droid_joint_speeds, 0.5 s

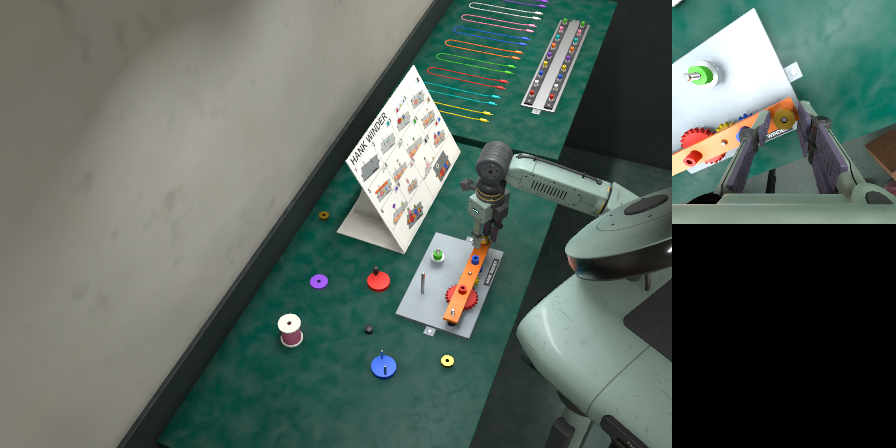R joints 86 94 -78 115 99 -100 -150, 610 -206 71, 0 0 -100, 1 -100 0, 35. Torso joints 602. Base. Camera -140 713 1361, 57 -38 -73, -60 -80 -6

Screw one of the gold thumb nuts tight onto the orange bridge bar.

[0.00, 0.00, 0.00, 0.00, 0.00, 0.00, -0.02, 1.00, 0.000, 0.000, 0.000, 0.000]
